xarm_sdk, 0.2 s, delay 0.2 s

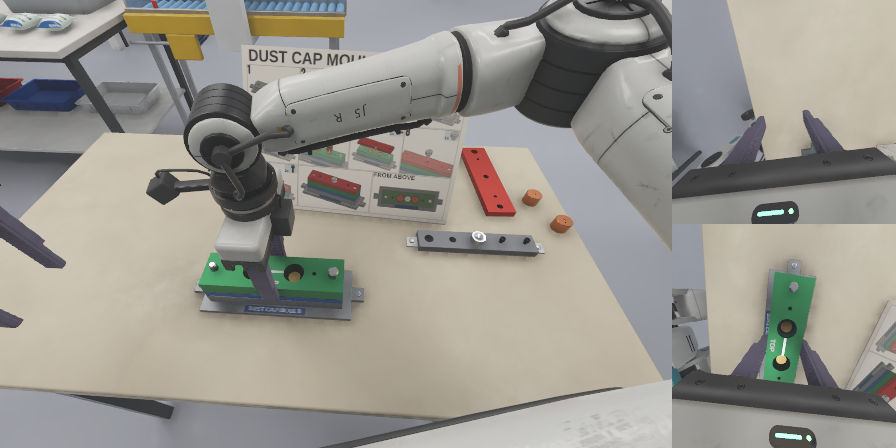R 389 42 60, 0 0 -100, 97 -24 0, 58. L 380 339 131, 0 0 -100, 97 -24 0, 70. Base. Camera 145 -13 466, 62 -11 -77, -18 -98 0
right.set_servo_cartesian([388.5, 42.3, 59.7, -179.9, 0.1, 76.3])
right.set_gripper_position(383)
left.set_servo_cartesian([380.2, 339.3, 131.1, 179.9, 0.2, 76.2])
left.set_gripper_position(462)
base.move(0.0, 0.0, 0.0)

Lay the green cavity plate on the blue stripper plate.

right.set_servo_cartesian([388.5, 42.5, 58.6, -180.0, 0.2, 76.3])
right.set_gripper_position(463)
left.set_servo_cartesian([379.9, 339.3, 131.2, 179.9, 0.2, 76.2])
base.move(-0.3, 0.0, 0.0)
